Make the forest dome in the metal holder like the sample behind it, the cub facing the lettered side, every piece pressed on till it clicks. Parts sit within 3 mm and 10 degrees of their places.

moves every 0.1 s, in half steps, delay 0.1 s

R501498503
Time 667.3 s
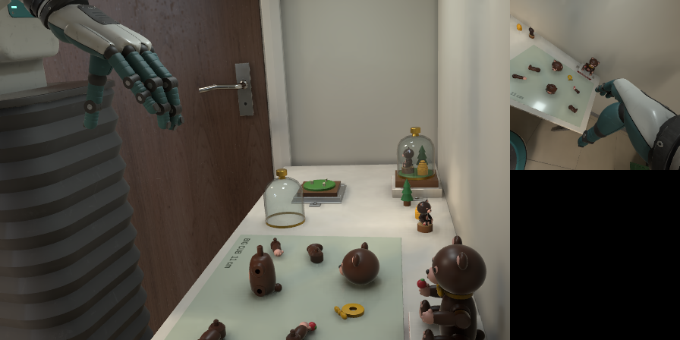C515 R462521403500600500595500468096t515488623i521606624m504606625r487607622l472604602e392420370

Rm500498500
Ri498500500m500481499r500489501l500498501
Ri496500500m500456485r500458494l502476507
Ri495500500m502445462r502437467l506446496
Rm502459456r503450448l507439468
Ri498500500m502483469l505462455
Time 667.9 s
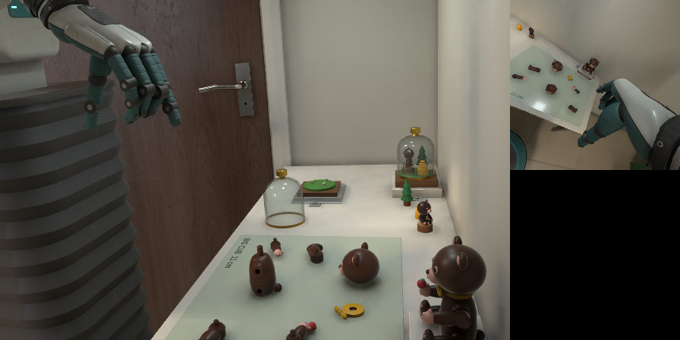C515 R462521403500600500595500468073t515488623i516605624m505547591r489543590l477549597e392420370

Rl501489465
Rm500499494l500500486
Rm500500496r500500495l501500495
Rl501501496
R503494497498502499500r500501497l500501497
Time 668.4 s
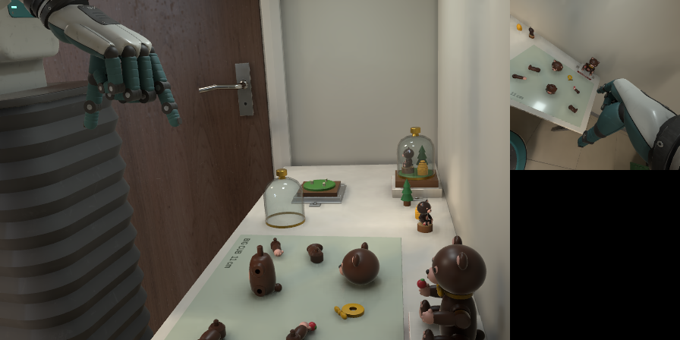C515 R462521403500600500595500468072t515488623i515605624m506544575r490540568l479538562e392420370

R507490485499504497500
R509486471497506495500
R511482459496510492500
R512480449496512492500
R513476439496514492500
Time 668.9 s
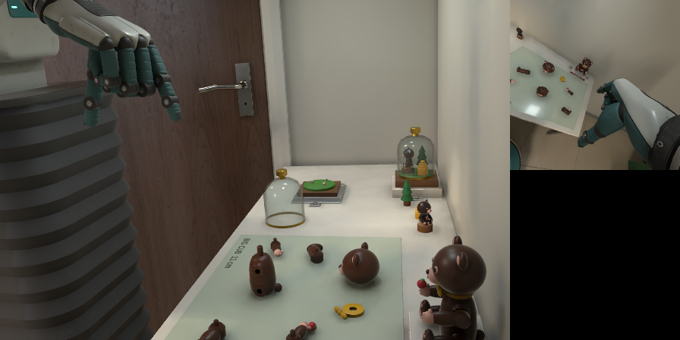C515 R465518394504600498592495462072t515488623i515605624m506544575r490541566l479539560e386423367

R512476430496516492500
R508476425496518492500
R501478418498520493500
R495484417500520494500
R491490417502520494500
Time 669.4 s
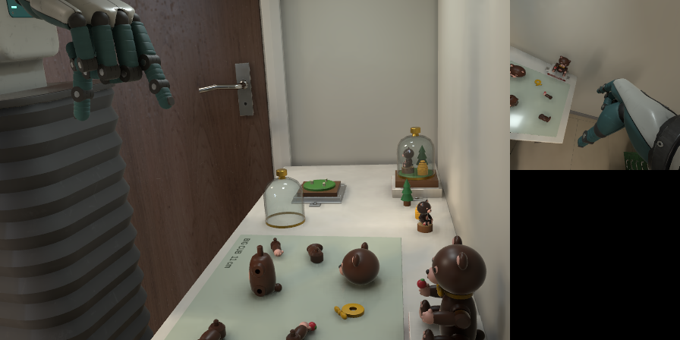C515 R466513377509599496586490450072t515488623i515606624m506544575r490541566l479539560e374432363

R487498422506520496500
R485506430509518499500
R482514438511516499500
R483522448513514500500
R486530460517512499500
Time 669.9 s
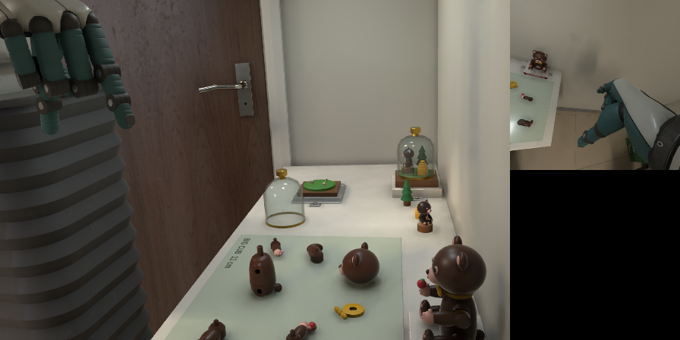C515 R462515357511599502576493436072t515488623i515606624m506544575r490541566l479539560e358458361

R488534473518508502500
R492538485521504500500e486602517
R497538495521500500500e494600519
R503538503521498499500
R507534511519496500500
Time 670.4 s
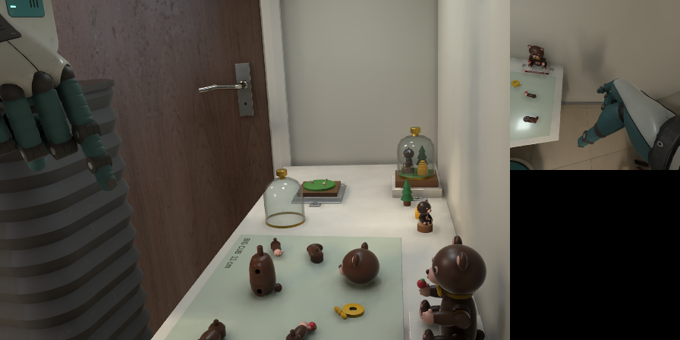C515 R460524354511598518574504433072t515488623i515606624m506544575r490541566l479539560e354477364

R510532516517496499500
R511526518515494499500
R510522516511494497500
R508514513509496499500
R507510511507498498500
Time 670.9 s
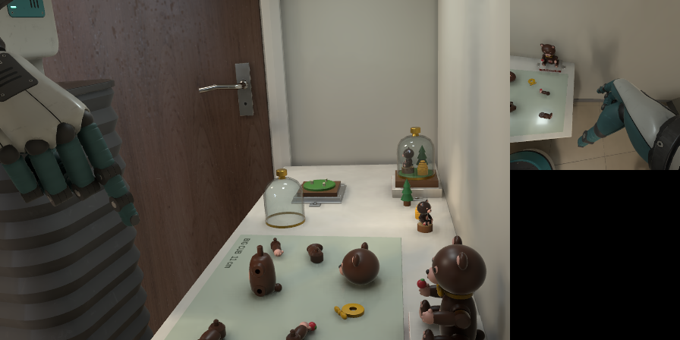C515 R462532358511594532577512438072t515488623i515606624m506544575r490541566l479539560e357493369

R506504508504498499500
hold
hold
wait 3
R501494504
R503494505
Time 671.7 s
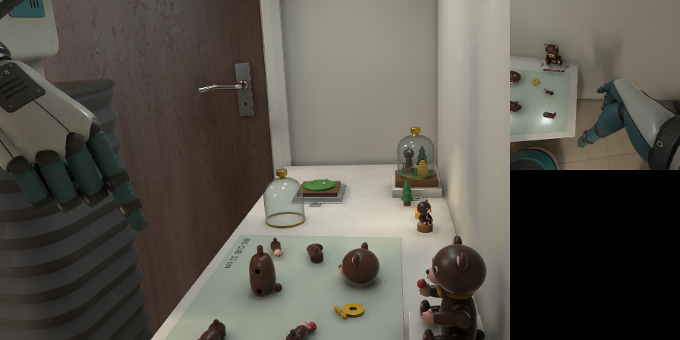C515 R463533359511593534578513439072t515488623i515606624m506544575r490541566l479539560e358496370

hold
hold
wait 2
R501498503e499498504
Re501500509
Re502500513
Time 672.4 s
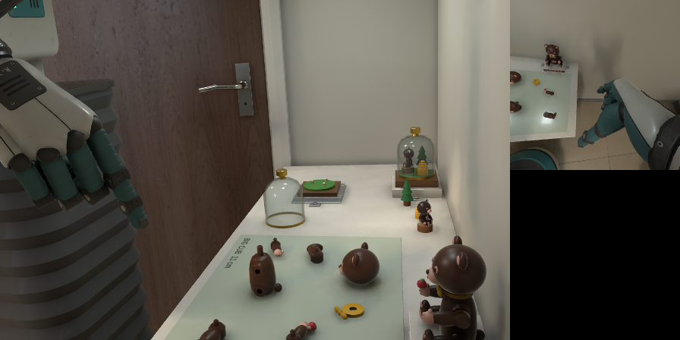C515 R463532359511593534578513439072t515488623i515606624m506544575r490541566l479539560e358497370

Re501500515
R501498503
hold
hold
hold
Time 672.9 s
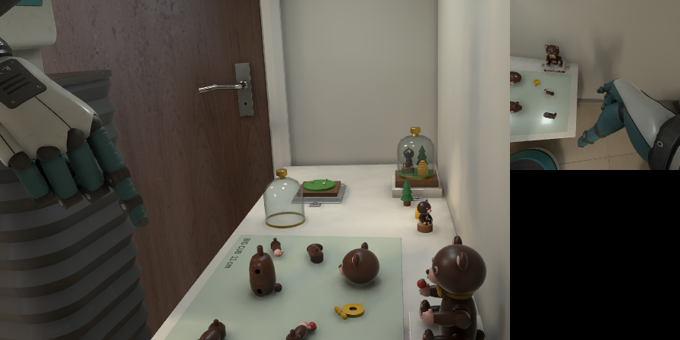C515 R463532359511593534578513439072t515488623i515606624m506544575r490541566l479539560e359497373

hold
hold
B500500501
B500501507
B501501516
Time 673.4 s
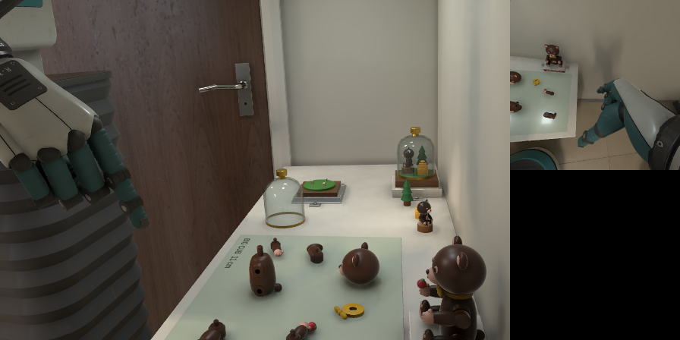C515 R463532360511593534578513439072t515488623i515606624m506544575r490541566l479539560e360497373

B501502526
B501502535
B501503544
B502504553
B502505560
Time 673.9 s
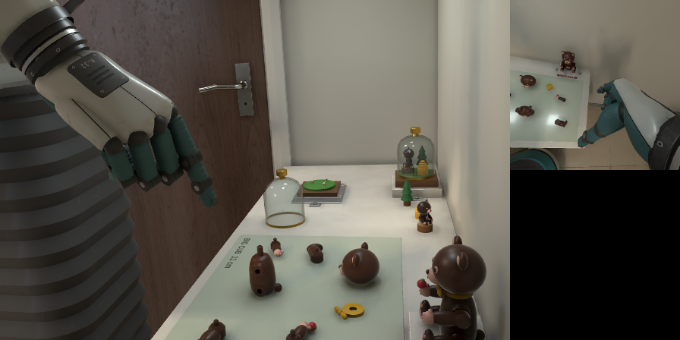C515 R478532370507593535585513449072t515488623i515606624m506544575r490541566l479539560e371497372

B502505566
B503506573
B503506578
B503506582
B502506583
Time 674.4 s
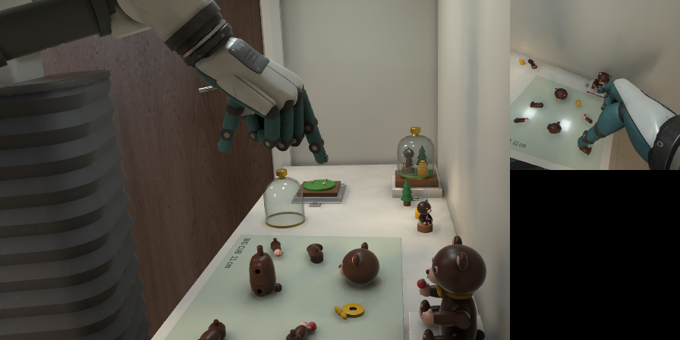C515 R509532402497593536596513474072t515488623i515606624m506544575r490541566l479539560e408498375

B503507586
B503507585
B503507584
B502506584
B502506580
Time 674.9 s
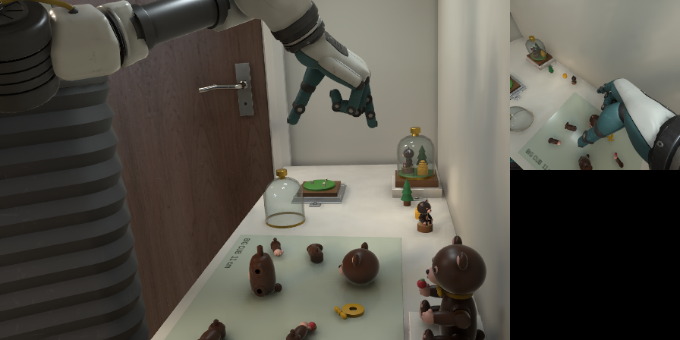C515 R531532446486593533599513505072t515488623i515606624m506544575r490541566l479539560e443498389

B502506577
B502506571
B502505565
B502504558
B502503549
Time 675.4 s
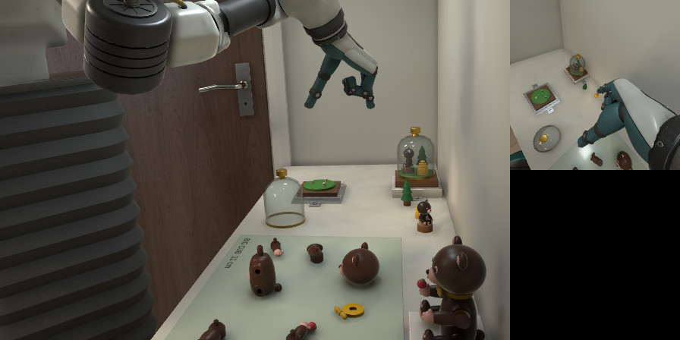C515 R538532485478593529595513529072t515488623i515606624m506544575r490541566l479539560e467498408

B502503541
B501503532
B501502523
B500501514
hold
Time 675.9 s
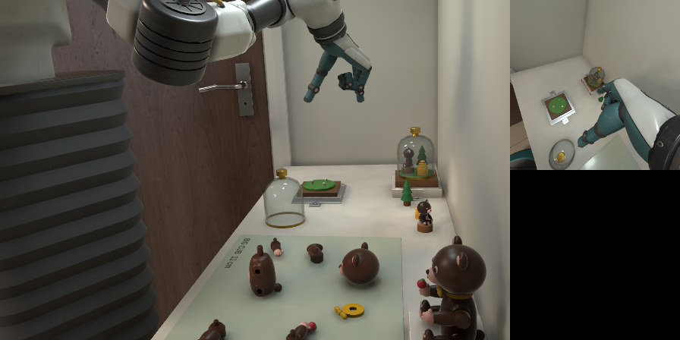C515 R538532502475593526591513539072t515488623i515606624m506544575r490541566l479539560e476498418

hold
hold
hold
hold
R506506500497496497500t500503501i500497501
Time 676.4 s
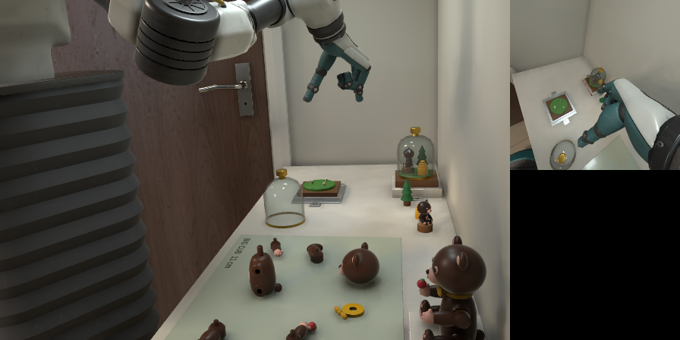C515 R538532502475593526591513539072t515488623i515606624m506544575r490541566l479539560e476497418

R516516497491490495500t500512501i500489501
R528528492486486491500i500489501
R535536490483482488500t500512500i500487500
R540544488482478486500t500511500i500487500
R542548486480474483500t500513500i500487500
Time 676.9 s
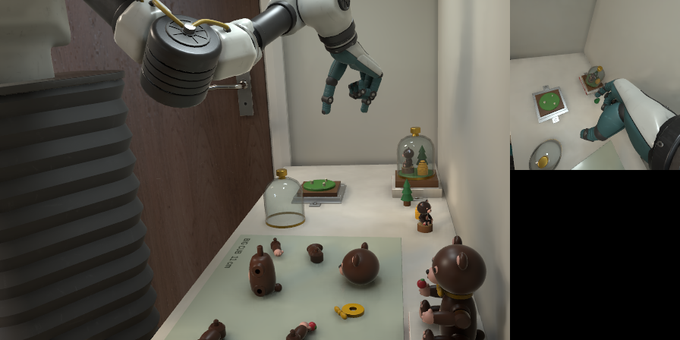C515 R544539499479597515587512548050t515502624i515590625m506544575r490541566l479539560e475505425

R545550483481472481500t500513500i500487500
R545550483481472479500t500512500i500493500
R545550483482472477500t500508500i500495500
R543550483482472477500t500502500i500497500
R542548480484474478500t500502500
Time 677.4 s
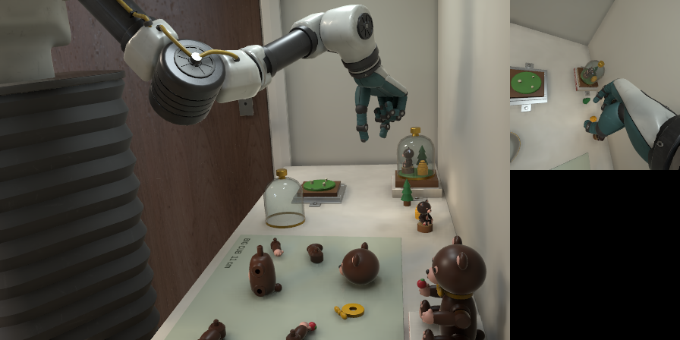C515 R557552494494600496575507566026t515519624i516576625m506544575r490541566l479539560e475513437

R542548482485474476500t501510498i501488498m500500498r500500499l500500499
R544550481485472474500t500501500i499499500m500500499l501500500
R543552483487470475500t501513497i501487497m500500499r500500498l500500499
R540548481489472475500t499496501i499505501m500500501r500499500l500500501
R535546482490476478500r500500501
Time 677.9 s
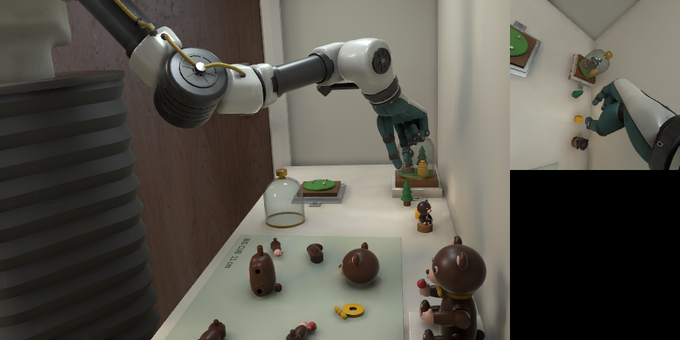C515 R570567489518597485556502583012t516528623i516565624m506544573r490540565l479539559e475516445

R528538484494480481500
R522532490496484486500
R513522494497490491500
R505514497
R500504500499498497500
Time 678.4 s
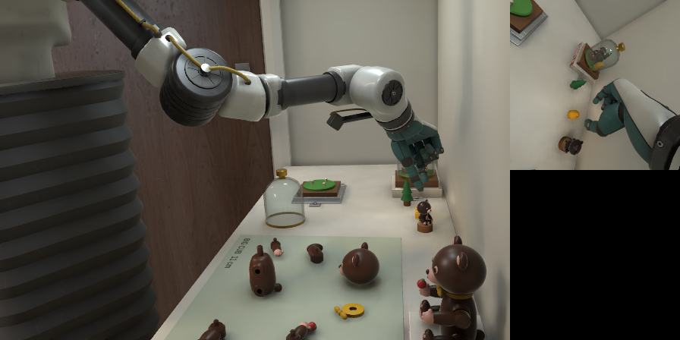C515 R576574486529594484547500588023t515521625i515573625m506544574r490540566l478539560e476516449

hold
hold
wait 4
R496494499
hold
hold
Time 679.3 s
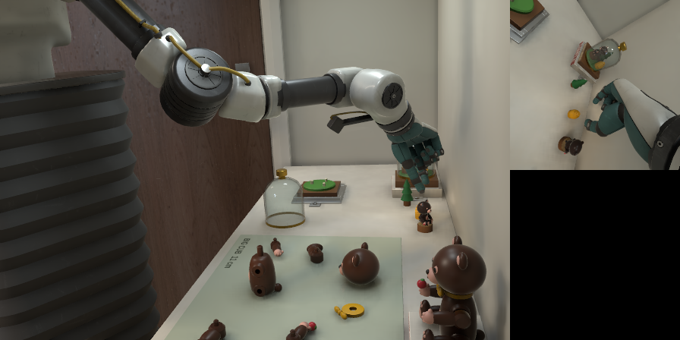C515 R576575486530594484546500589023t515521625i515573625m506544574r490540566l478539560e476517449

hold
R491502495
R485510493
R486520491
R489528494
R492534498
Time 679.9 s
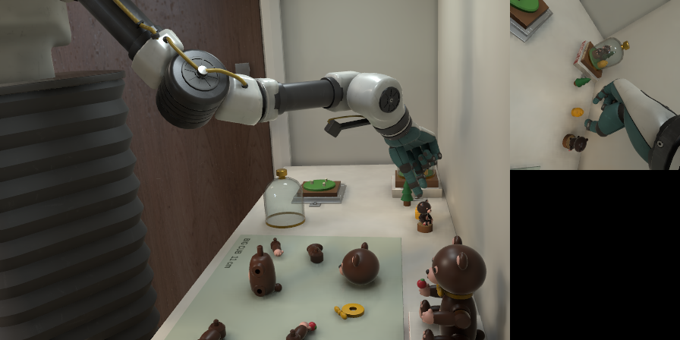C515 R574578485530594484546500589023t515521625i515573625m506544574r490540566l478539560e475518448

R496536501501500498500t500502500i500499500
R497530503t501507499i501495499m500500499r500500499l500500499
R497524501t500503500i500497500m500499500
R497516501t500506499i500495499m500500499
R498508499t500499500i499502500m500500501l501500500
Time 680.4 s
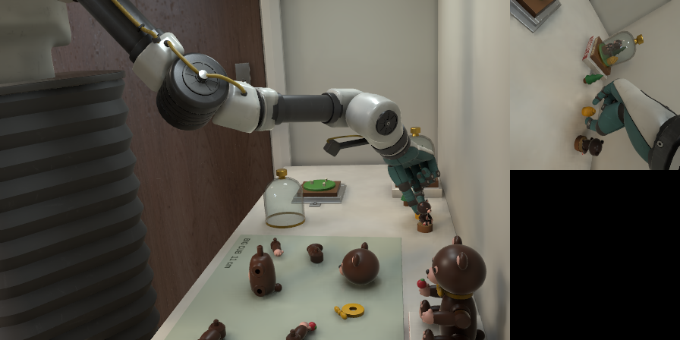C515 R574586485531594484546500589017t515525624i516570625m506543574r490540566l478539559e475518452

R496502501i499500500r500500501
hold
hold
Rt500504500i500496500
hold
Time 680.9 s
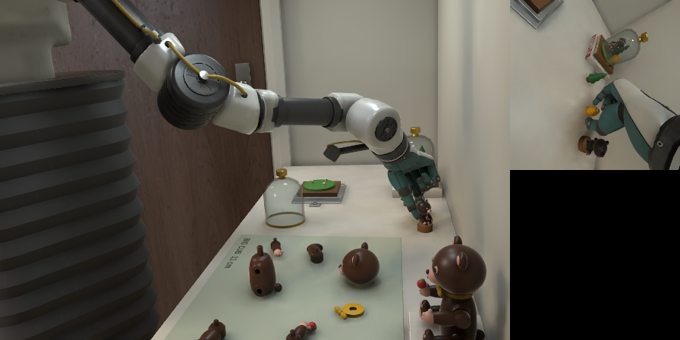C515 R573587485531594484546500589017t515524624i515570625m506543574r490540566l479539559e475519452

Ri500496500
Rt500503500i500496500
Rt500503500i500496500
Rt500503500i501496500
Rt500501500i500498500
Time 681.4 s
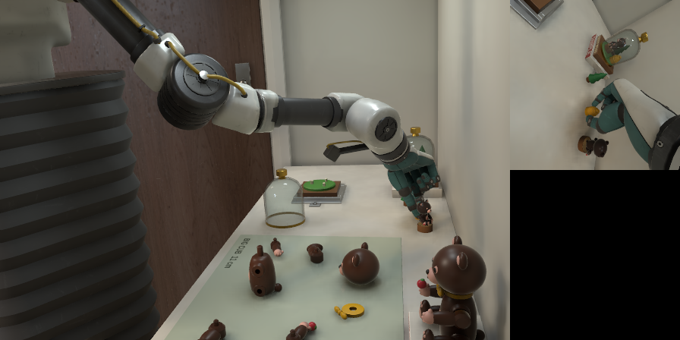C515 R573587485531594484546500589010t515530624i515565625m506543574r490540566l479539559e475519452

Rt500504499i500495499m500500499r500500499
Rt501510497i501489497m500500497r500500497l500500498
Rt501515495i502485495l500500497
Rm500500497r500500497
Rt501515496i503485495m500500497r500500497l501501497
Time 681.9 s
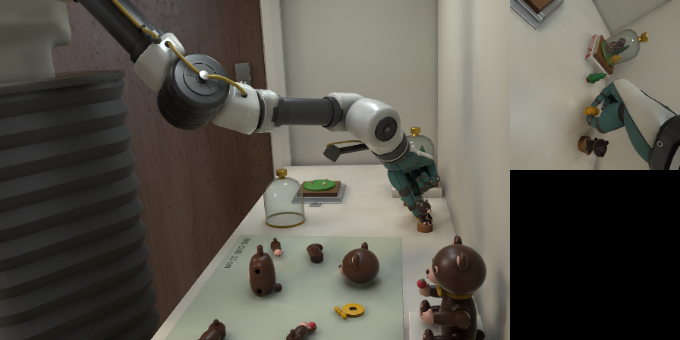C515 R573587485531594484546500589007t515531624i515563625m506543572r490540564l479539557e475519452

Rm500500497
Rm500500497r500500497l501501498
Rm500500497r500500497l500500498
hold
R494490506m500500497r499501497l500500498
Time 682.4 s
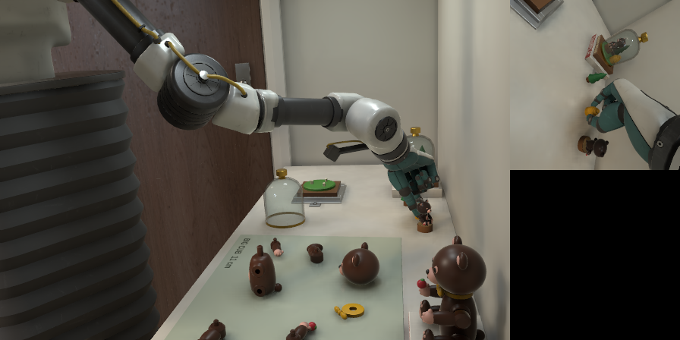C515 R573587485531594484546500589007t515532624i516563625m506544567r491540559l479540554e475519452

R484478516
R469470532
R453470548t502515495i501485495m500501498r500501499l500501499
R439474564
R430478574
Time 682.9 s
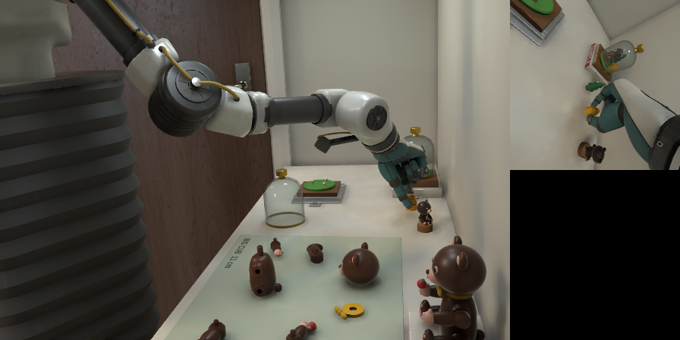C515 R567583491531594484546500589007t515532624i515563625m506544564r490541557l479541552e468523450

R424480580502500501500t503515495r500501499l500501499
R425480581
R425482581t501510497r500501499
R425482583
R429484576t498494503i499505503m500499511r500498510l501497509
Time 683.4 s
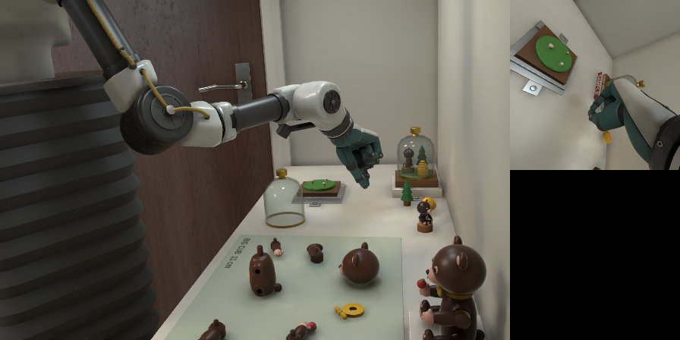C515 R549578511531594485546499589000t517541621i517553622m506545563r490542556l478542551e454531458

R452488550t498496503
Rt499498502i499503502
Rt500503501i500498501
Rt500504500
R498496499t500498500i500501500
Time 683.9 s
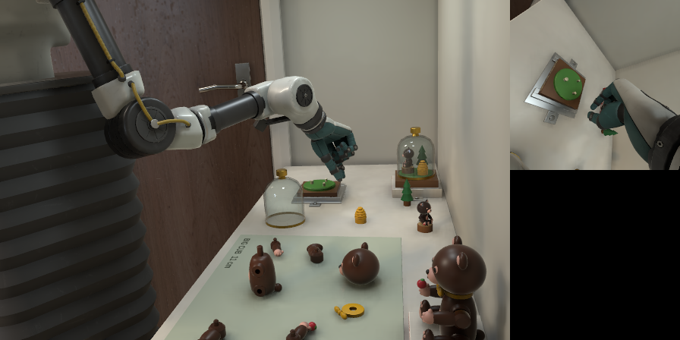C515 R541577519531594485546499589000t515538624i516557625m506543574r490540566l479539559e450533463

R497496489t500481500i499517500
R500496475i499518500
R503496453
R506494437t500494500
R507494420
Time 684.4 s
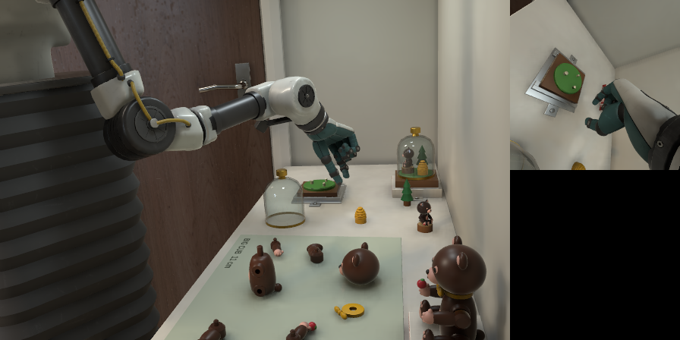C515 R542577513531594485546499589021t515522624i515572626m506544574r490540566l479539560e451532454

R509494415
R507494414
R506496422
R505498432497500501500
R504502449
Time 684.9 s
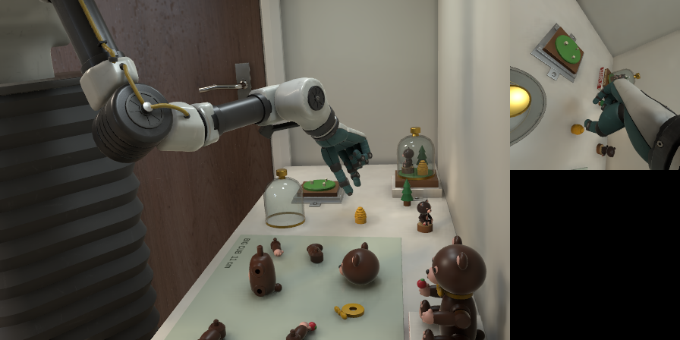C515 R544576492531594485546499589023t515520625i515573626m506544574r490540566l479539560e454524432

R504502470
R501506485
R499502496
hold
hold
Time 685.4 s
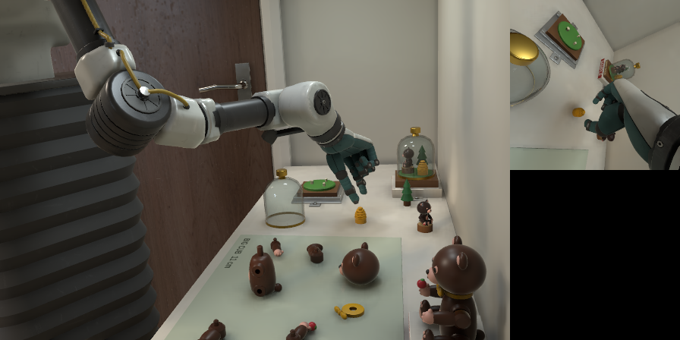C515 R545577486530594484546500589023t515520625i515573626m506544574r490540566l479539560e455522428

hold
R499498502
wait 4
R499498502
hold
hold
R499508502
R497518501
R497528501
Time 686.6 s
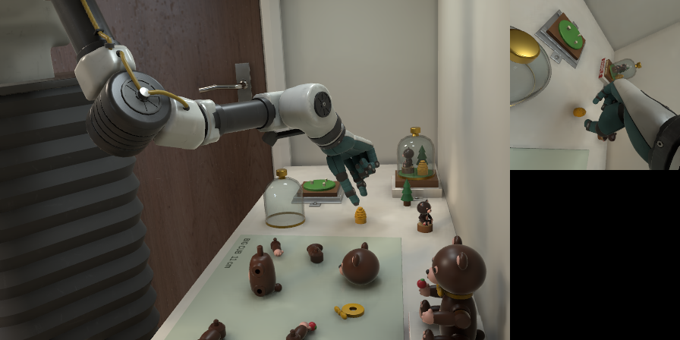C515 R545579486530594484546500589023t515520625i515573626m506544574r490540566l479539560e455522429

R497532501t500502500i500499500
R497532501t500506499i500494499
R499526502t500502500i500499500
R499518502501500498500t500506499i500494499m500500499r500500499l500500499
R497512501t500499500i500501500m500500501r500500501l500500501
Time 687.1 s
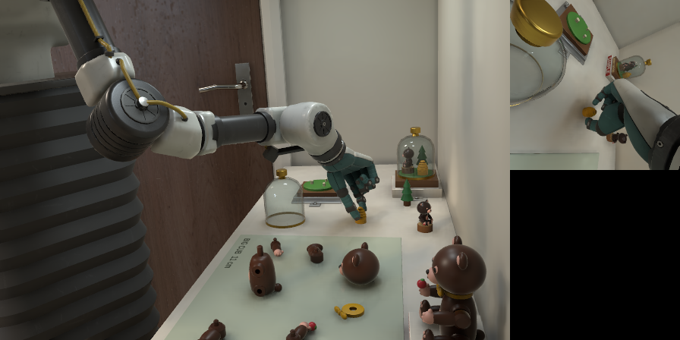C515 R545587486530594484546500589018t515524624i515570625m506544574r490540566l479539559e453525433

Rt500505499i500494499m500500499r500500499l500500499
Rt500498500i500501500m500500501r500500501l500500501
R500498500
Rt500502501i500498501
hold
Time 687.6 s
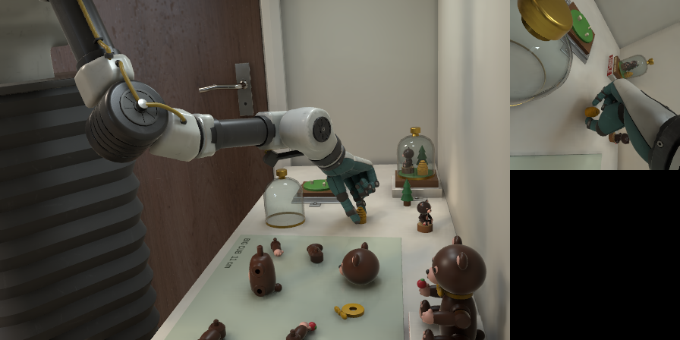C515 R545588486531594484546500589016t515525624i515568625m507543574r490540566l479539560e452525434

Ri500496500l500500499
Rt500505500i500494500
Rt500505500i500494500
Rt500502500i500497500
Rt500506498i501494498m500500499r500500499
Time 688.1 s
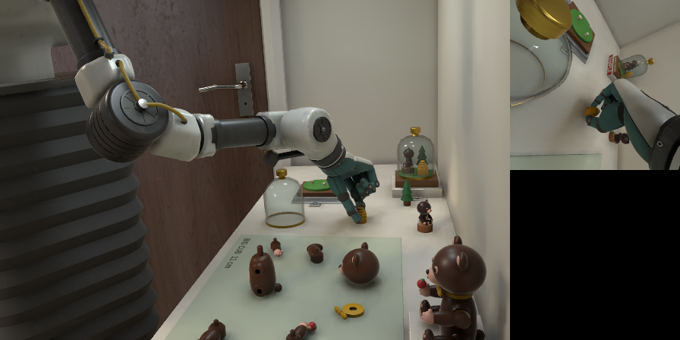C515 R545588486531594484546499589009t515529625i515563626m507543574r490540566l478539559e452525434

Rt501512496i502489496m500500497r500500497l501501498
Rt501517494i502485494
Rt501516495i502485495m500500497r500500497l501501497
Ri503484495m500500497r500500497
Rm500500497r500500497l500500498
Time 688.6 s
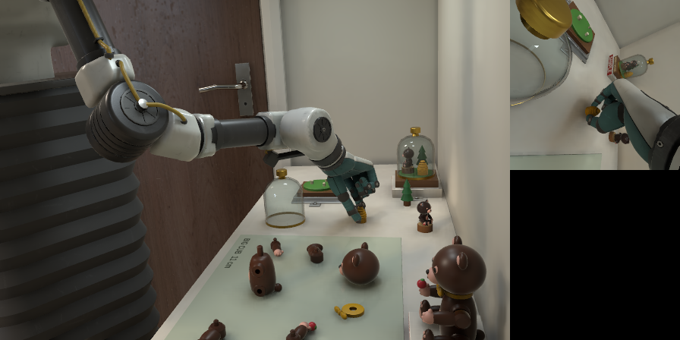C515 R545588486531594484546500589007t515531624i515562625m507544570r490540562l479540556e452525434

Rm500500497r500500497l500500498
hold
Rm500500497r500500497l500501498
R499494504
R496486513m500500497r500501498l500501498
R491474527
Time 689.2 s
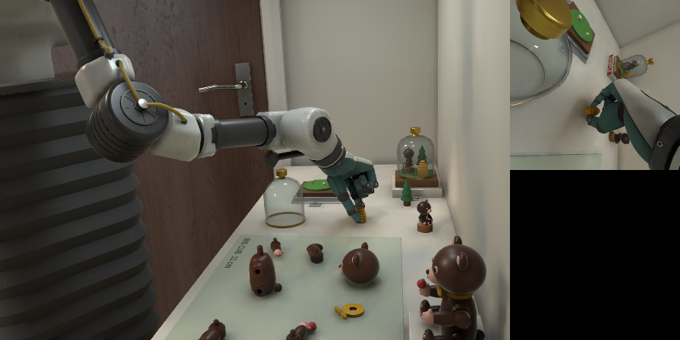C515 R545588486531594484546500589007t515531624i516562626m507544566r490540558l479541553e452525434

R487470548m500501498r499501499l500501498
R482470568
R477472583m500501498r499501499
R474474593
R475476597
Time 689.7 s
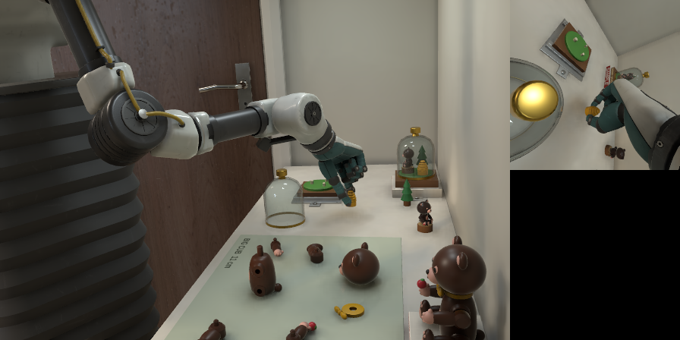C515 R541581500531594484546500589008t515531624i516562626m507545563r490542557l478542551e449531446

R475478597
R475480591
R477482583
R480488567
R485496554
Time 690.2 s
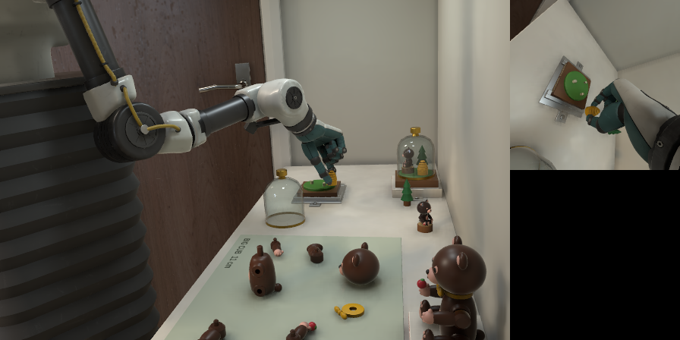C515 R535577523531594484546500589008t515531624i516562626m507545562r490542556l478542551e444535467

R490502532
R494504517
hold
hold
hold
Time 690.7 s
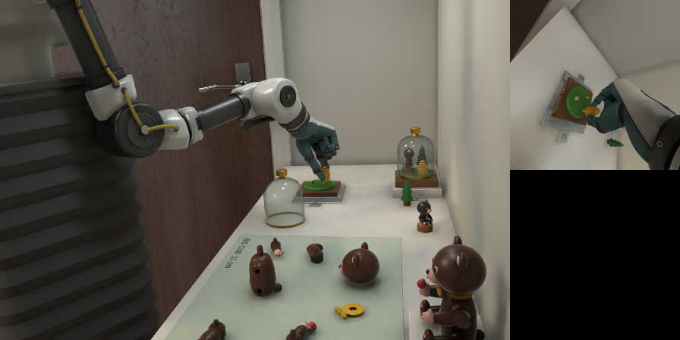C515 R534578528531594484546500589008t515531624i516562626m507545562r490542556l478542551e443535472

Rt502515496r500501499
hold
hold
R497500501
R495502503
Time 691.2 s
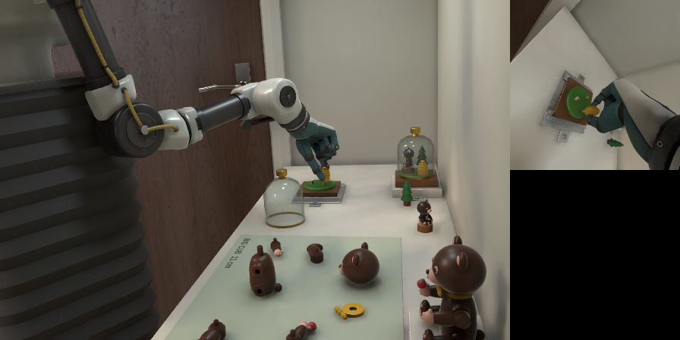C515 R534578528531594484546500589008t516531624i516562626m507545562r490543556l478542551e442535472

R495504503
R497506501
R500508500
R500510500
hold
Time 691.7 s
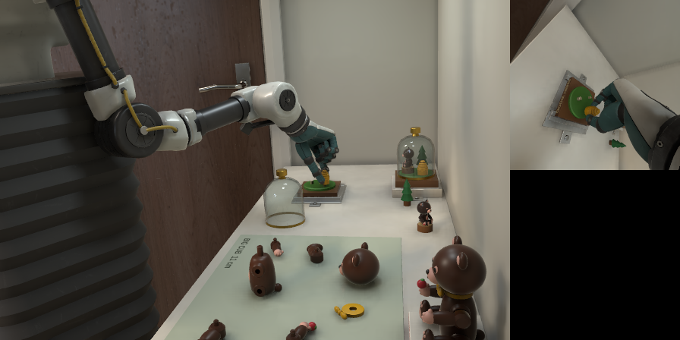C515 R533580529531594484546500589008t516531624i516562626m507545562r490543556l478542551e442535472

hold
R497498501
hold
hold
R498502499t502524491i503476490m500500501r500500501l500499501
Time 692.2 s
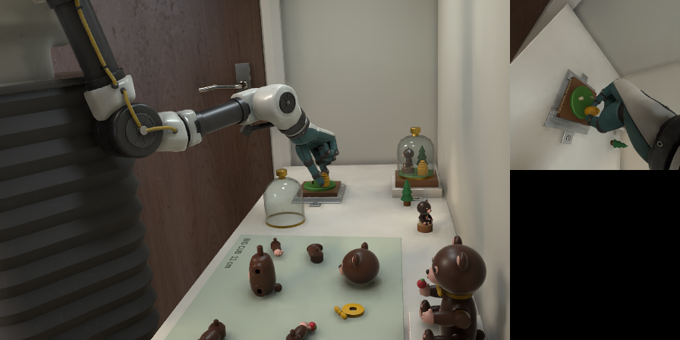C515 R533581529531594484546500589008t516531624i516562626m507545562r490543556l478542551e442535472

R498506499t504534485i506467483
R500510500t504535484i507466482
R500512500500500500500r500501499
R500514500l501501499
R500516500
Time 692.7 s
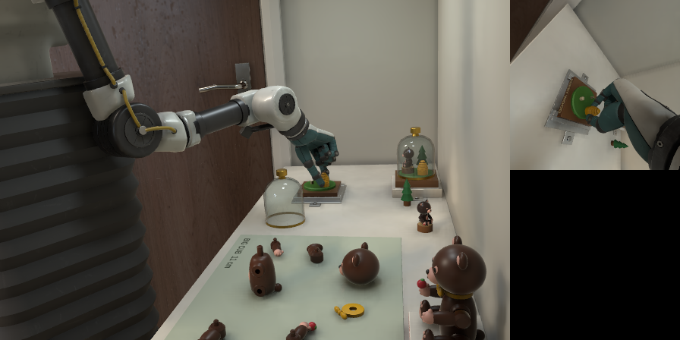C515 R533582529532594485546499589007t516531624i515561625m507545563r490543556l478541551e442535472

R500520500
R500524500
hold
hold
R500510500t502527489i505474488
